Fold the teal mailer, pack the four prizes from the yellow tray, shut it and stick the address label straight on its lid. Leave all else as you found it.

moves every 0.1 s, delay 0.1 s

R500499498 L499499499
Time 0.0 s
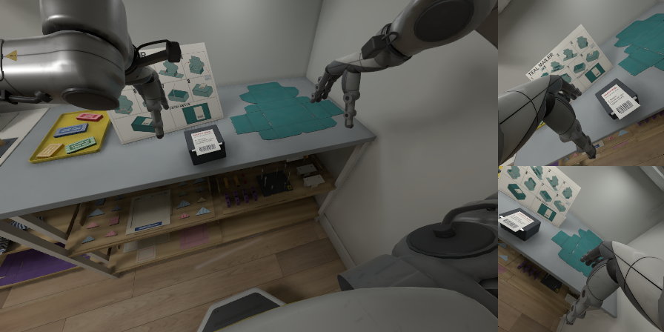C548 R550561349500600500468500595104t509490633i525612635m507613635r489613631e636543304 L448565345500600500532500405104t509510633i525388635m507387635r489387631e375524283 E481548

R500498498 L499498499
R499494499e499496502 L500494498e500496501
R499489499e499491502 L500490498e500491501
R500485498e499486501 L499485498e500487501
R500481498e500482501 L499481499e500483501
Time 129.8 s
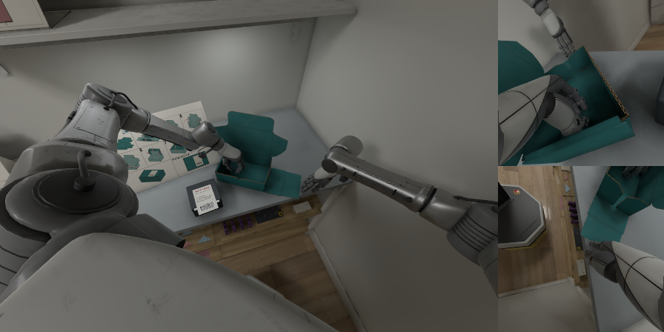C552 R583668344551582475426557537038t530605601i529654606m505664612r480656606e616590276 L483678382501600499401501516010t517461633i525435635m506436634r489456567e407572349 E528552

R494506501502500504500m500501498 Lt500497500i500502500m500501500r500499497
R501511498505500510500 Lt500496499i500503499m500502499r500499497
R505514496506499514500m500506494 Lt500497500i500503500r500499497
R505515496506500515500i501503497m500508492 Lt500498500i500502500m501500500r500499497
R503514497507500515500m501508491 Lt500498500m500499501
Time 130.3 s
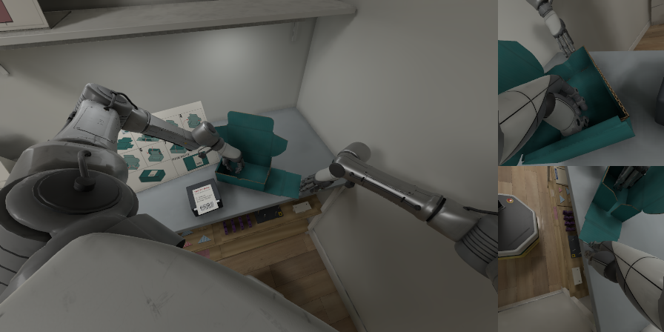C552 R583672344537591482418541540036t530605601i528653608m504660615r480656606e619593270 L483678382501600499401501516009t517461633i525435635m506437634r489454563e407572349 E528552

R501512498508500515500i501503496m501507492 Lt500499500i500501500r500501500
R499508499507500514500m501508491 Lt499501500m500498500r500501502
R497503500506500513500i500500499m501509490 Li500500501m500498500r500501503
R494498501505499511500i500499501 L497512498t499502501i500499500r500501503
R490493502504499509500m502510488 Lt500499500i501500500m500501500
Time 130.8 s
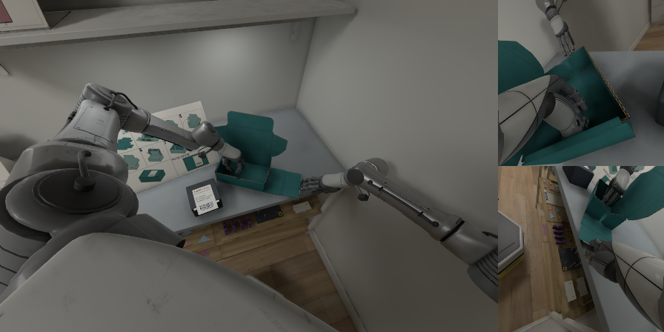C552 R583677344511599495411513544036t530605601i529655604m504659617r480656606e624600258 L482678382501600499401501516011t517462633i525436635m507435634r489455564e407572349 E528552

R485488504m502511487 Lt500496500i500501500m500502500
R481484505m502512486 Lt500495499i500503499m500503499r500499498
R477482506499499497500m502511487 Lt500494499r500499497
R474483507497500493500i499498502m502510488 Lt500496500i500502500
R472486508495500491500m502509488 Lt500498500m500499500r500499498
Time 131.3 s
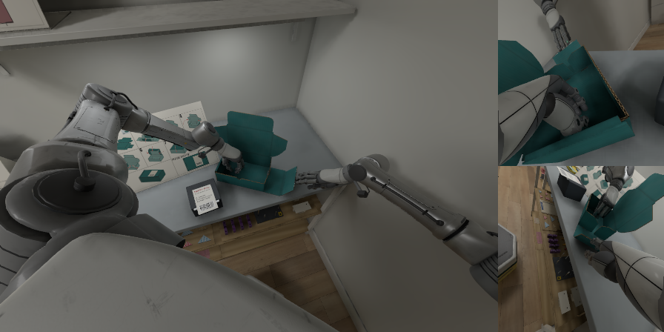C552 R576670346508600496411509545042t530605601i530659599m505666609r480656606e624599259 L482678382501600499401501516007t517460632i525436634m507437633r489455563e407572349 E528552

R471490508495500490500 Lt499500501i500500501m500499501
R471494508495499490500i499495507m501506492 Lt499502500m500498501r500500501
R472495508496499492500i500499502m500502497 Lt499502501i500499501m500498501
R489498503498500495500i500500501m500501499e491493515 Lt499503501r500501503
R513501496499500497500e506494499 Li500498501r500501503
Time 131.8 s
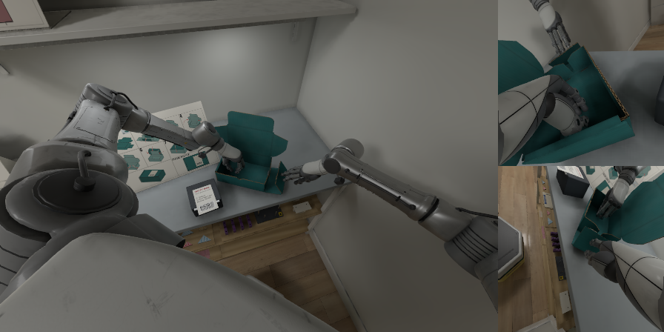C552 R564665349522597489413525543044t530605601i529655605m506674600r480656606e617595271 L483678381501600499401502516008t517460633i525437635m507436634r489455563e408572349 E528552

R527504492499500498500i501500500m499500500 Lt499504501r500501503
R529507491498500497500m499498503 Li500498501m500498501r500501503
R527509493497500494500m499497504 Li500497501r500501503
R524511494496500493500i500500499m500497504
R516508496497500495500m500498503
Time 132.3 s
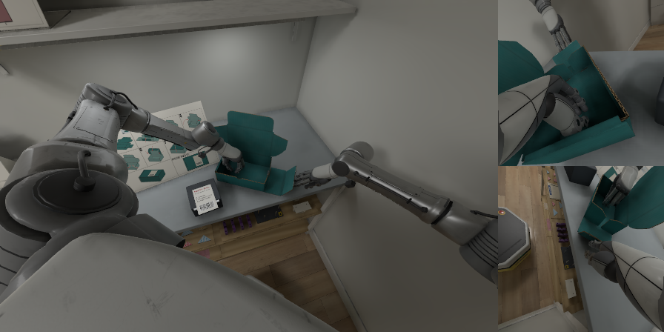C552 R577668346529595486415532542041t530605601i529654606m505669606r480656606e621593268 L483677382501600499401501516008t517461633i525437634m506436634r489456568e407572349 E528552

R507503498499500497500i499500500 Lt499502501i500498500m500499500
Ri500499500m500500499 Lt499501501
Lr500499499
Rm500499501 Lt499498500i500501500m500502500r500499497
Ri500505493m500499502 Lt500496499i500502500m500503499
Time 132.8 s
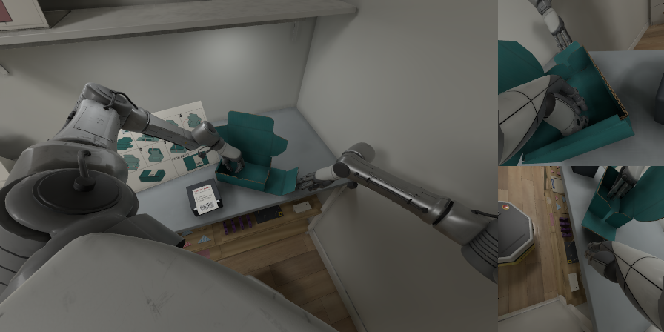C552 R580670345532593484416536542037t530605601i529649612m505667608r480656606e621593268 L483677382501600499401501516008t517460632i525436634m507435634r489456567e407572349 E528552

Lt500496499r500500497
R500501499 Lt500497500r500499497
Rm500501499 Lt500498500
Lt499498500i500501500m500500501r500499497
Ri500499500m500501498 Lt499500500m500499501r500499498
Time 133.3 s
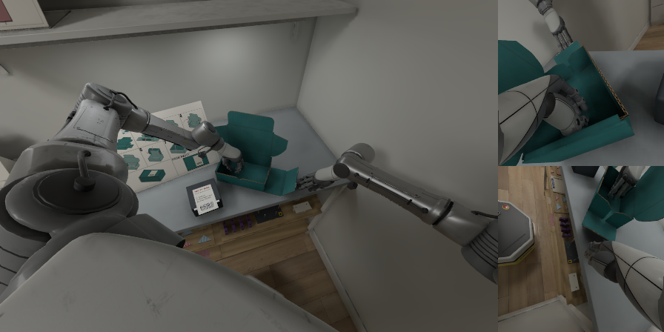C552 R580670344532593484416536542039t530605601i528652609m505667609r480656606e621593268 L483677382501600499401501516007t517460632i525436634m507437633r489455563e407572349 E528552

Ri501503496 Lt499501501i500500501m500498501r500500499
R497500502499500499500 Lt499503501i500499501r500501502
R486501506497500495500m500502498 Lm500498501r500501503
R477502509496500493500m500501498 Lt499503501r500501504
R476502509497499494500m500502498 Lm500498501r500501503
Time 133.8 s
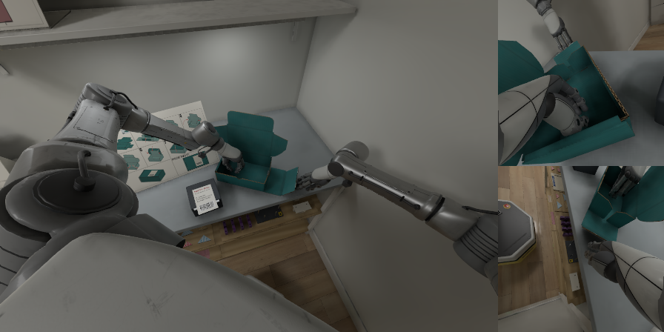C552 R575670346537591481419542540038t530605601i529652609m505666610r480656606e616593273 L483677382501600499401501516008t517461632i525437634m506436634r489455565e407572349 E528552

R481501507499499496500 Lr500501503
R486502505
R490503503501500502500m500499501
R497506500504500509500m500498502
R502509498507500515500
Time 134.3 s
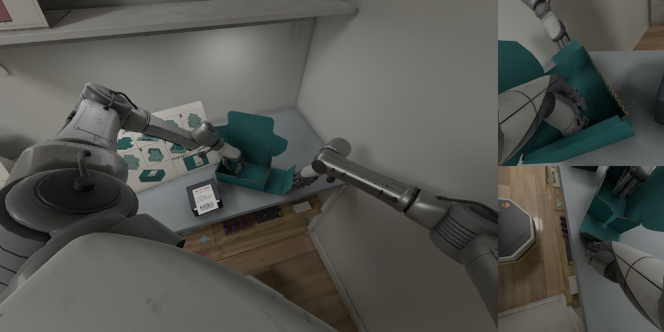C552 R569672349536592482418540540038t530605601i529652609m505665612r480656606e612595275 L483677381501600499401502516008t517460632i525437634m506436634r489456567e408572349 E528552

R503509498509500517500m500500499
R499507499509500518500i500499500m500501498
R495503501509500518500i500503496m500503496
R489500502508500518500m501503496
R483498504508500517500
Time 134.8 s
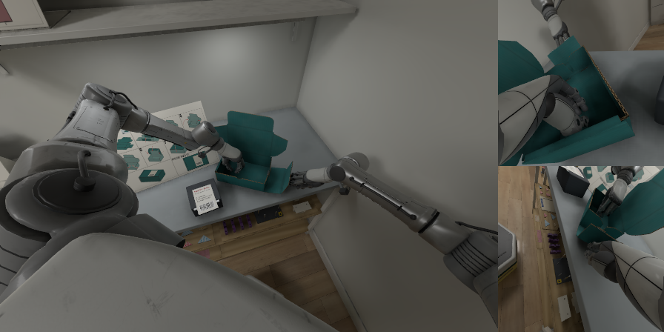C552 R567675349508600496411509544035t530605601i528650610m504660615r480656606e617602265 L482677382501600499401501516008t517461632i525437634m506436634r489456567e407572349 E528552

R476497507507500515500m501507492e494511495
R471498509506500512500m501507492
R470500509504500509500m501506494
R472504508502500505500m501505495
R482504504501501501500m501504496
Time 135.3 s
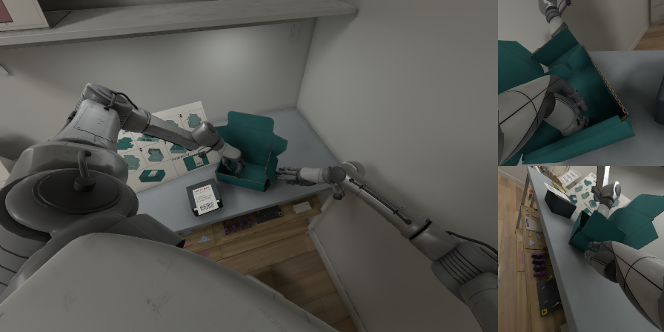C552 R551675354485599507412483544039t530605601i528652609m505667608r480656606e612609263 L483678382501600499401501516008t517461632i525437634m506436634r489456567e407572349 E528552

R509502492500504498500m500503497
R532498480499508497500m500503497
R539494474499512498500m500502498
R536490472499514499500
R531487470499516500500m500498503
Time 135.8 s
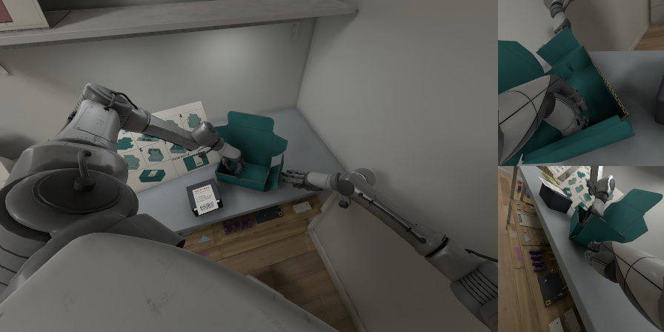C552 R564673344489599508420486558040t530605601i528652609m505670605r480656606e623610248 L482678382501600499401501516008t517461632i525437634m506436634r489456567e407572349 E528552

R525487474500515500500m500497504
R514492485500509500500
hold
Rm500499501
Rm500499501
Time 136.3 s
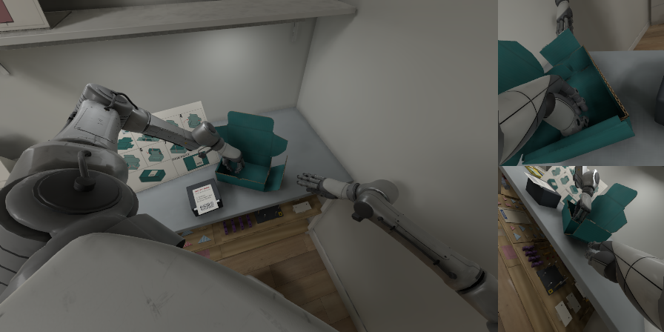C552 R571669337490599510429486569039t530605601i528652609m505667609r480656606e628611237 L483678382501600499401501516008t517461632i525437634m506436634r489456567e407572349 E528552

Rm500499501
hold
Rt499495505i500500499m500498501
Rt493471524i499491509m500490509r501485513
Rt486434536i498477519m501472520r503439525
Rt481402527i498468521m502464521r507399498
Rt485414509i499476514m502467514r508408453
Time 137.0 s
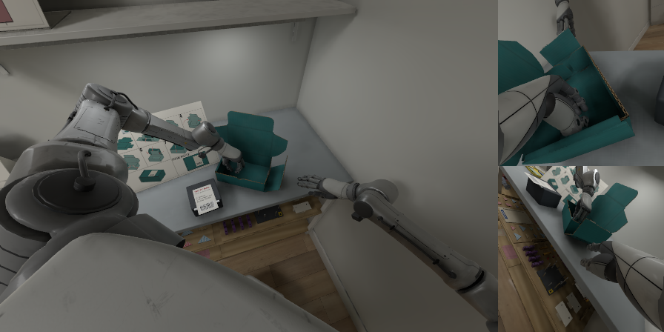C552 R571669337490599509429486569055t524577624i527641619m505654620r482634622e628611237 L483678382501600499401501516008t517461632i525437634m506436634r489456567e407572349 E528552

Ri499487506m501477506
Rt497477495i499492503m500484502r502489469
Rt499493498m500491501r500499493
Rt500500501i500499500r500501495
R497499503501500501500t501506501i500498500m500495500
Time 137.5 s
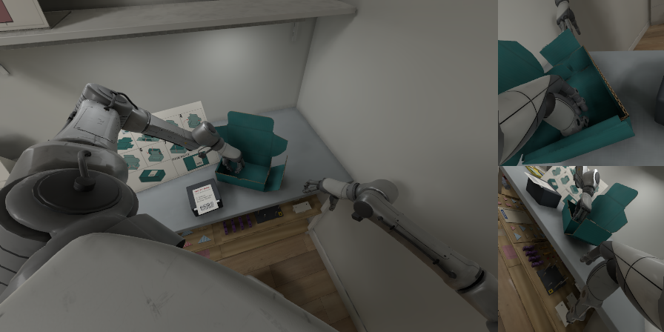C552 R571669337490599509429486569104t509491633i525610636m507613635r489543575e628611237 L483678382501600499401501516008t517461632i525437634m506436634r489456567e407572349 E528552

R493498508502500503500t501509500i500496499m500492500
R491498511503501504500t502509500i501495499m500490500r500500499
R491498512504501503500i501495498m500489500
R491498512504501503500i500493499m500489500
R491497512503501503500t500502498i500492500m500489500
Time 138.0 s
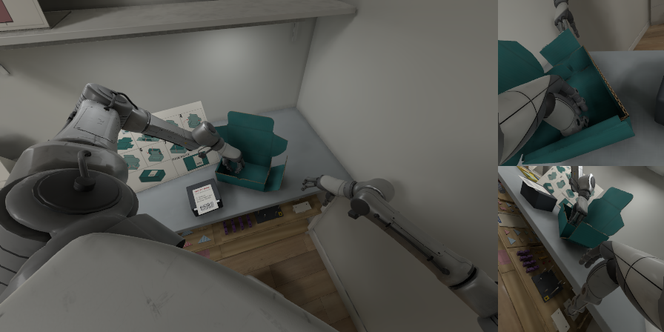C552 R568669342486598514430480569084t511502635i526602635m507602635r489544572e626612238 L483678382501600499401501516008t517461632i525437634m506436634r489456567e407572349 E528552

R491497512503501504500t501506499i500490500m500489500
R491497512504500504500t501509500i500489500m500489500
R490497512504500503500t502510500i500489500m500489500
R491498512504501503500t502510500i500489500m500489500
R491498512503501503500t502511500i500489500m500494500
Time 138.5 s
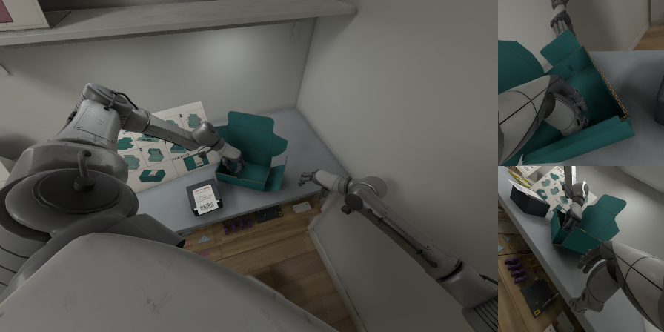C552 R563667348480596520432472568059t512510634i525586635m507584635r489544571e622615242 L483678382501600499401501516008t517461632i525437634m506436634r489456567e407572349 E528552

R490497511503501503500t502511500i500495500m500495500
R490497511504500504500t502510501i500495500m500497500
R488497511505499505500t500503500m500496500
R483495511506496506500t500498500i500500501m500500501
R479494510507494507500t500499500i500499500m500499500
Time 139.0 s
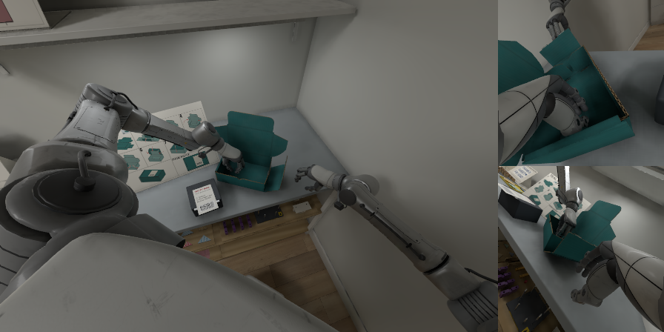C552 R556665355472592527435461565034t514525634i526575635m507575635r489544571e618616247 L483678382501600499401501516008t517461632i525437634m506436634r489456567e407572349 E528552

R475492510507492508500t500505499i500497499m500498499
R474490510506491507500t501518497i499491498m500491497r500500497
R473490510505491506500t500501500i500501500m500501500r500499500
R471491510503491505500t499497501i500503501m500503501r500500501
R471493511502491503500
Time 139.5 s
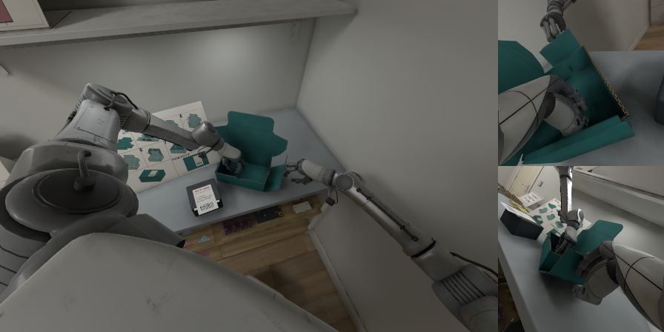C552 R544661360458585532432447551020t516534633i525570634m507570634r489543570e614616253 L483678382501600499401501516008t517461632i525437634m506436634r489456567e407572349 E528552

R471495511501491501500i500503501
R472498511500491500500
R472501510499492499500i501502500
R475504509499493498500
R478505508499493498500
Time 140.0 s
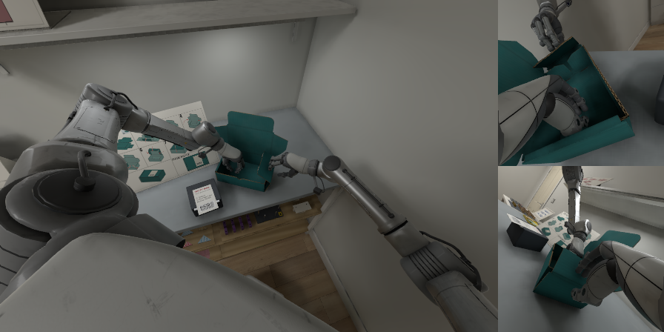C552 R528659366451583526426444538033t515526634i525575636m507575635r489544572e602616265 L483678382501600499401501516008t517461632i525437634m506436634r489456567e408572349 E528552

R483507507498494495500
R487509506497494492500i500499500
R490512505495495489500e489482523
R493514503494496485500
R496514503494496482500t500501500
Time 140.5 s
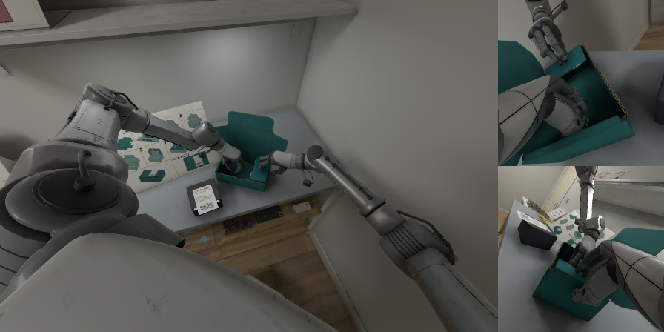C552 R519664369460590515415457532034t514525634i526575635m507575635r489544572e593608279 L483677382501600499401501516008t517461632i525437634m506436634r489456567e408572349 E528552

R496514502494497482500t500502500
R498510501496498487500
Rt500503500
Ri499499500
hold
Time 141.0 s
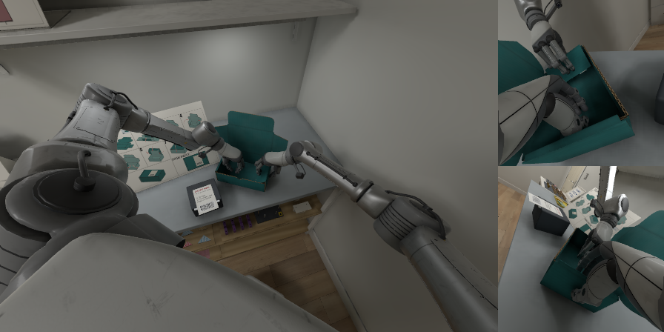C552 R519669369480598507407479530034t514525634i526575635m507575635r489544571e589602285 L483677381502600499401502516008t517460632i525437634m506436634r489456567e408572349 E528552

hold
R500501500499500497500t501503499
R501501500498500494500t501512498i500494499m500495499r500500499
R501500500498500493500t502524493i499488497m500489496r500500497
R501500500498500494500t504536486i498482494m499483493r500500497
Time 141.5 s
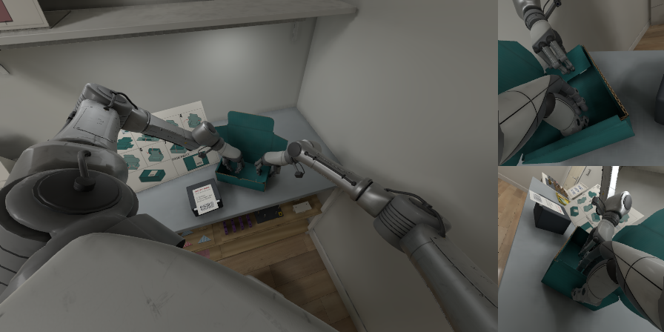C552 R520669369486599505406485530028t515529634i525573635m507573635r489544571e588600287 L483677382501600499401502516008t517460632i525437634m506436634r489456567e408572349 E528552

R501500499498500494500t503535485i498484495m499485494r500500497
R500498499498500494500t503534485i498485495m499487495r500500497
R500498500498500493500t503532486m499487495r500500497
R500498500498501493500t502532486i498484495m499485495r500500497
R501498499498501494500t502532485i498483494m500485494r500501497
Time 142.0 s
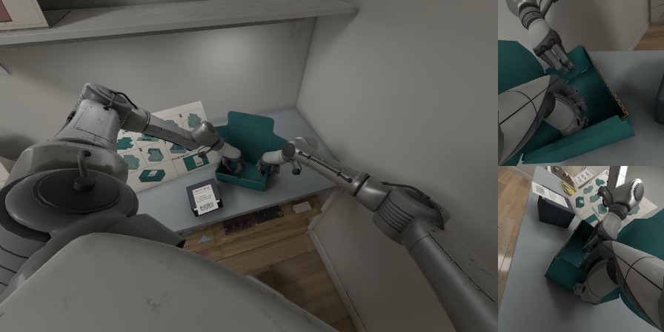C552 R521670369498600501405498531013t517538633i525566634m506567633r489544565e587597289 L483677381501600499401502516008t517460632i525437634m506436634r489456567e407572348 E528552

R502498499498500494500t502532485i498483494m500484493r500501497
R502498499497500493500t502532485i498482493m499483493r500501497
R502498499498500493500t501531486
Rt501530486r500501498
Rt501530485
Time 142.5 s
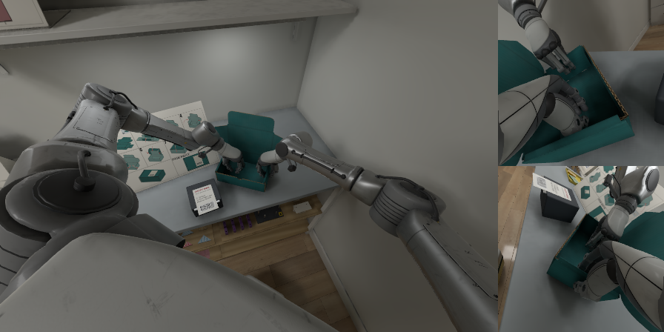C552 R522670368509600497405509531009t517541633i525565634m506566634r489545561e584594292 L483677381502600499401502516008t517460632i525436634m506435634r489456567e408572348 E528552

Rt500530485r500501499
Rt500529486m500483492
Rt500529486
R502498499499501499500t499529486
Rt499529486
Rt499529486
Rt498526488i498485495m500486494
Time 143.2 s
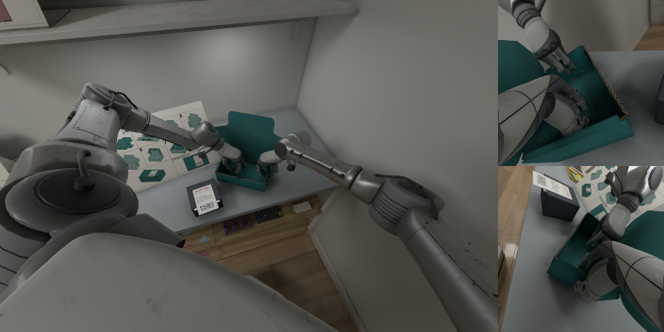C552 R522670368509600497405510531009t517541633i526565634m506566634r489546560e584594292 L483677381502600499401502516008t517460632i525436634m506435634r489456567e408572348 E528552

Rt496519492i498489497m500489496
Rt495515494i499491497m500492496
R502501499500500500500t494511495i499492497m500493497
R502504499t494509497m500494498
R502507499t493508497i499493498e496499502
R502509499t494507498i499494499e495500501
R503511499t494507498i499496499m499496499
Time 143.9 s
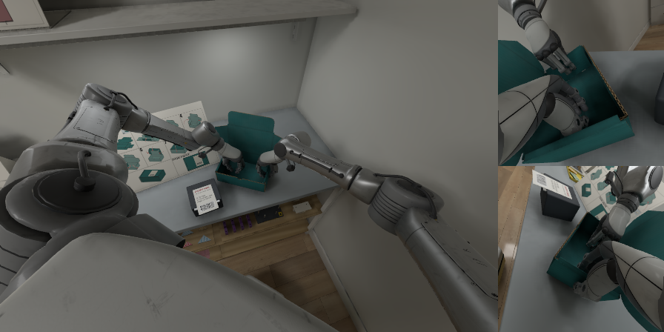C552 R522671369509600497405509531010t517539633i526564634m507565634r489546560e583594293 L483678382502600499401502516008t517460632i525437634m506435634r489456567e408572349 E528552

R503512499t494507498m500498499
R503512499t495507498i499497499m500498500
R503514499t495508497m500499500
Rt501510497m499498500
Rt501510497
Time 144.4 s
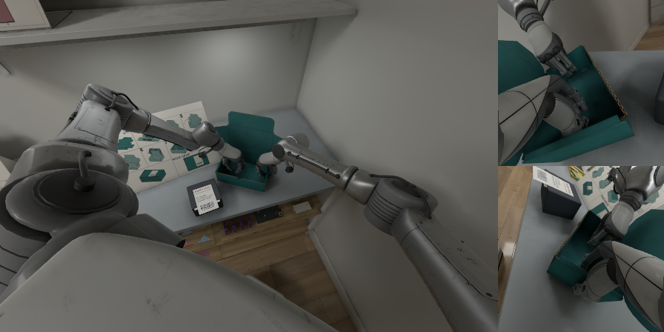C552 R521673370510599499405510530011t516536633i525563634m507564634r489546557e582594293 L483678382502600499401502516008t517460632i525436634m506435634r489456567e408573349 E528552

Rt501510498
Rt501510498
Rt501510498
Rt501510497
R504510498t502520492i499494498m500495497r500500504
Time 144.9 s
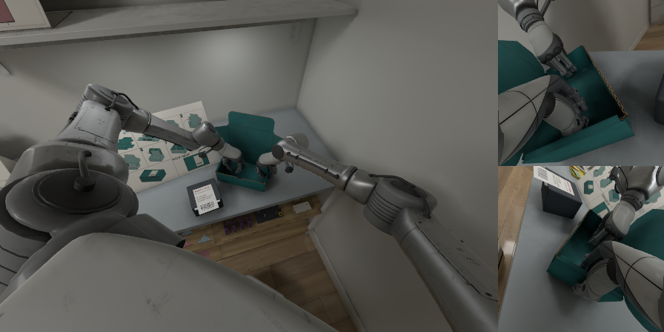C552 R522673370511599499405511530010t516537634i525562634m506563634r489546557e581594294 L483678382502600499401502516008t517460632i525437634m506435634r489456567e408573350 E528552

R504508498t504533485i498488495m500489494
R504507498t504536483i498487495m500488494
R504505498t504536483i498489496m499490496r499500502
Rt504536482i498489495
R503505498t504535482i498488495m499490495
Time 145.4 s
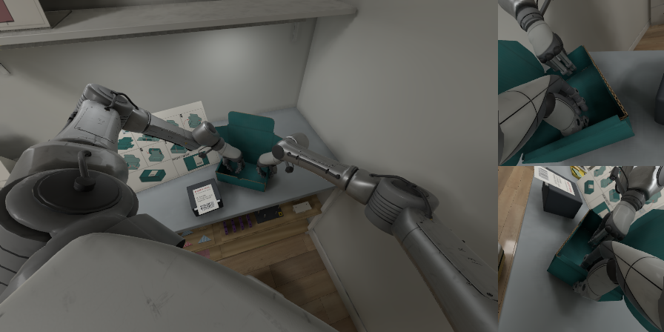C552 R522673369511599499405511530004t517539634i524558633m506559632r489547559e582594293 L483678382502600499401502516008t517460632i525437634m506435634r489456567e408572349 E528552

Rt504535482
Rt504535482
Rt504535482
Rt504535482
Rt504535483
Rt504535483
Rt504535482
Rt503530486i499491496m500492496
Rt502526489i499493497m500494497
R503507498t502523491i499495498m500496498
R503511498498501501500t502521492i499496498m500497499
R503514498t501519493i499496499
R503517498497501501500t502519493i500497499m500498500
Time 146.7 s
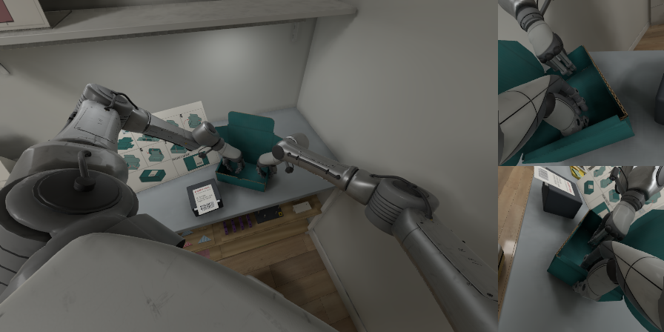C552 R522673370512599499405511530004t517538634i524558633m507559632r489547558e581594293 L483678382502600499401502516008t517460632i525437634m506435634r489456567e408572349 E528552

R504518498t502518494m500499500
R504517498497502501500t502518494i500498499
Rt502518494
Rt502518494i500499500
Rt502517494
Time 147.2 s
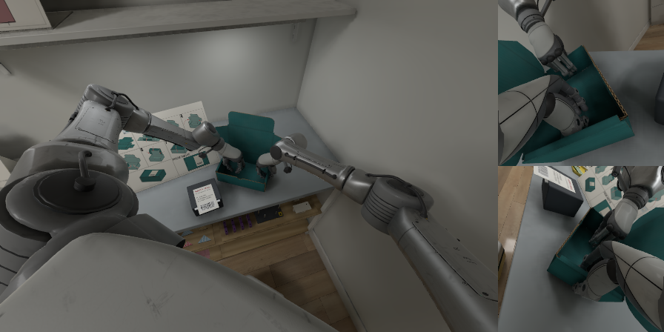C552 R522674370514599499406513530005t516537634i525558633m507559632r489546557e580594294 L483678383502600499401502516008t517460632i525437634m506435634r489456567e409573350 E528552

Rt502517494
Rt502519493i499498499
Rt502520493
R504515498497501502500t502520493
R504515498496501500500t502520493
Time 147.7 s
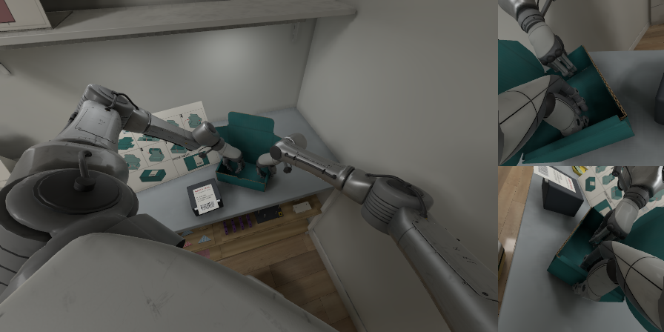C552 R521674370514599499406513530006t516537634i524558633m507559632r489546557e580594294 L483678382502600499401502516008t517460632i525437634m506435634r489456567e409573350 E528552

R504516498496501498500t502520493
R503516498496502498500t502519493
R503515498496502498500t502519493
R503515498495501498500t502519493
R503515498495501498500t502519493
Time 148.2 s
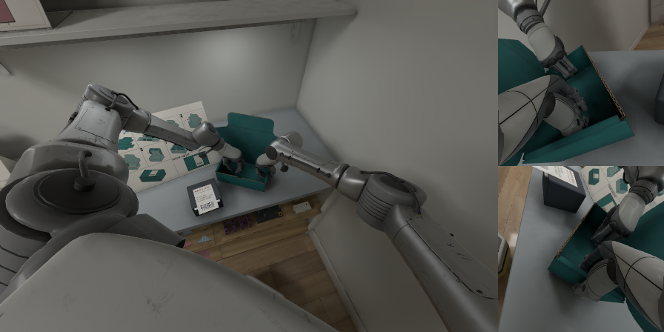C552 R521675370522598496407522530005t516538634i524559633m507559632r489546556e575593296 L483678382502600499401502516008t517460632i525437634m506435634r489456567e408573350 E528552

R503515498496501498500t502519493e488499503
R503514497497501499500t502519493e492500503
Rt502519493
Rt502519493
Rt502519493
Rt502519493
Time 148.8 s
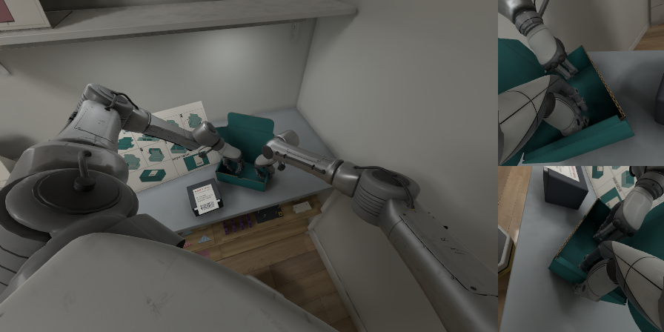C552 R522675370526596494408526530006t516537633i524559633m507559632r489546556e573591297 L483678382502600499401502516008t517460632i525437634m506435634r489456567e408572350 E528552

Rt502519493
Rt502519493
R503510497t502519493 L498509498
R503505497t502519493 L498506498
R505504497498500502500t502519493 L499504496500499500500
R508504496498498502500t502519494m499498499 L502504492500497500500
R512504494498495501500t502519494i500496499 L506504486500494501500t499504501
R517505493498493501500t502518494 L509504481500492501500r500500501
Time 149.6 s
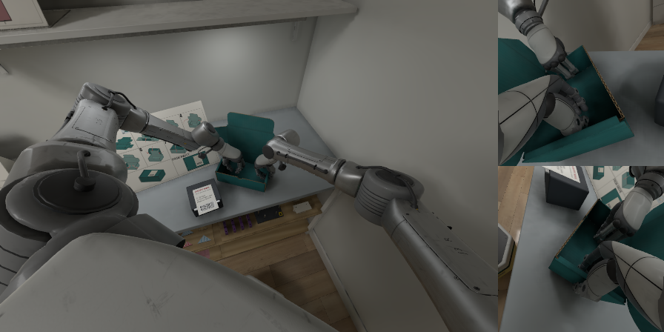C552 R522675368526596494408526528006t517538633i524560634m507560633r489546557e575590296 L484677380502600499401502514008t517460633i525437635m506435635r489456567e407571348 E528552

R519505492498493502500t501517494i499495498m500496498 L511504479499491500500i500497501
R519505492498492502500t501517494 L511504479499491500500r500500501
R517505493498493502500t501517494 L510504482500492500500r500500501
R514505495498495502500t501517494 L507504485500494500500i501497501
R510505496498498502500t501517494 L504504490500496500500
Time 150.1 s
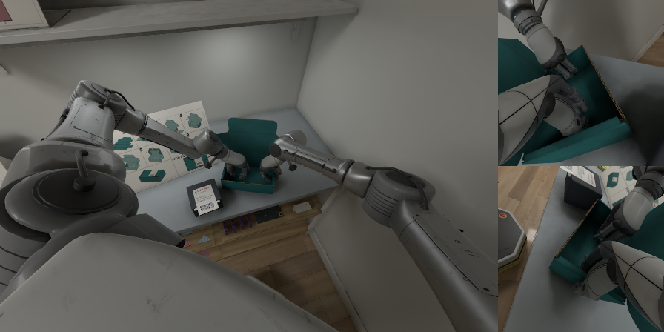C552 R529675366527596499404527512006t517539634i524560634m506561633r489546557e580590295 L489677371501600499400501498009t517461633i525437635m506435635r489456569e405570347 E528552

Rt501517493 L502504494
Rt501518493
Rt501517493
Rt501517494r500500502
Rt500508497i500498499m500498499r500500501
R503504498499501501500t500500501i500501500m500501500
R503503498t500499500
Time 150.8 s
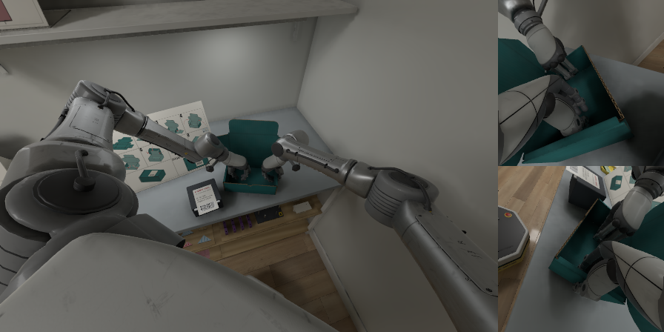C552 R530675366527596499404527510007t516537634i524560634m507561633r489546557e581590295 L490677370502600500400502495009t517461633i525437635m506435635r489456569e405570347 E528552

R502502499i500501500m500501500r500500501
R501501499500500501500t500500499i500501500m500501500
R500500499t500499499i500502500m500502500
R501487498t499495500i500506501m500506501r500499502
R503467498499501501500t499492500i501509501m500508501r500498507e514482504
